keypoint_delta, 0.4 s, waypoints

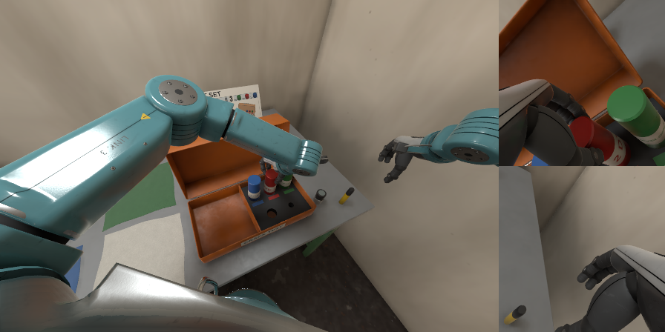R 394 363 313, 0 100 0, 36 0 93, 66, tips 15 6 124, 21 87 126, 4 88 125. L 81 466 365, -2 100 2, 53 3 -85, 36, tips 15 -20 124, 22 -71 125, 4 -71 125. Base. Head 14 49. Camera 1406, 0 75 66, 100 0 0

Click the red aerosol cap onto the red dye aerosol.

R500500500498500496502500504t500500500i500500500m500500500 L500500500493500511507500489t500500500i500501500m500501500 B500500500
